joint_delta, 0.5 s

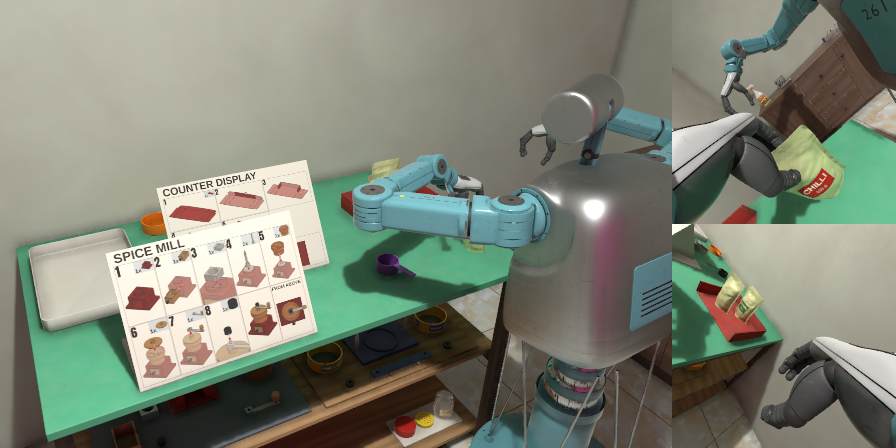R joints 100 81 -73 127 76 -60 30, 504 -294 212, 16 6 -98, 92 34 17, 52, tips 15 14 124, 21 80 125, 4 80 126. L joints 96 45 -87 118 106 -42 -27, 424 25 139, 0 -26 -97, 2 97 -26, 18, tips 16 -29 124, 20 -61 124, 4 -62 124. Torso joints 206. Base. Camera -656 1132 936, 74 -45 -49, -51 -86 2

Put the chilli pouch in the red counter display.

R502500502500502497500501t500499500i500500500m500500500 L574497545497567444536485t503473489i500517493m500508497 T498 B500500500
